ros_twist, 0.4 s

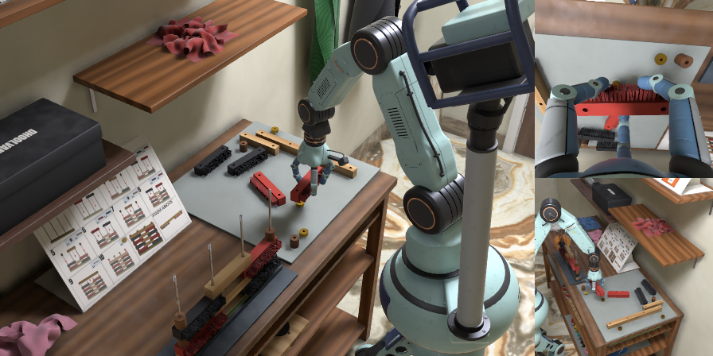R 273 -284 132, 0 -1 -100, 82 58 0, 52, tips 0 -33 146, 29 14 146, -32 19 147. Base. Camera 220 1181 1289, 10 -78 -61, -99 -12 -1

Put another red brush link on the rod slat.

twist: {linear: {x: 0.159, y: 0.188, z: 0.124}, angular: {x: 0.01, y: -0.01, z: -0.04}}
gripper: {position: 0.037}
thumb: {thumb_x: 0.000, thumb_y: 0.000, thumb_z: 0.000}
index: {index_x: -0.003, index_y: 0.003, index_z: 0.000}
middle: {middle_x: -0.003, middle_y: 0.001, middle_z: 0.002}
cmd_vel: {linear: {x: 0.000, y: 0.000}, angular: {z: 0.000}}
